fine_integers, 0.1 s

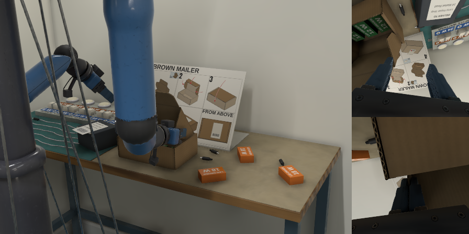R 531 -67 112, 97 -1 -26, 1 100 0, 6. L 479 202 232, 70 -9 -71, 40 87 28, 66. Base. Camera -709 -799 670, 81 49 -33, 51 -86 -3
53123,-6672,11208,134,18289,-72,616,47891,20189,23213,6274,22765,1324,6617,0,0,0

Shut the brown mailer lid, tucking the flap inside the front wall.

53185,-6685,11185,145,18273,-108,0,49171,20117,26216,9371,22681,2057,6617,-15,-1,0
